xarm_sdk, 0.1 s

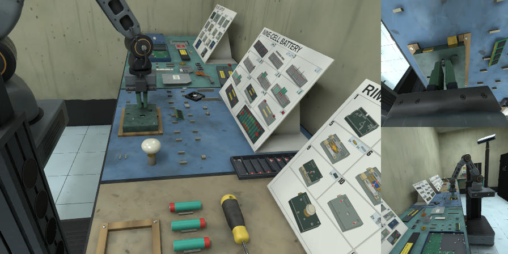R 190 -343 854, 1 0 -100, 0 -100 0, 8. Base. Camera -597 -371 1225, 85 -15 -51, -15 -99 4
arm.set_servo_cartesian([189.5, -342.8, 853.7, 179.9, -0.5, -0.1])
arm.set_gripper_position(72)
base.move(0.0, 0.0, 0.0)

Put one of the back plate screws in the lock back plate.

arm.set_servo_cartesian([189.6, -342.9, 850.8, 179.9, -0.5, -0.1])
arm.set_gripper_position(0)
base.move(-0.1, 0.0, 0.0)
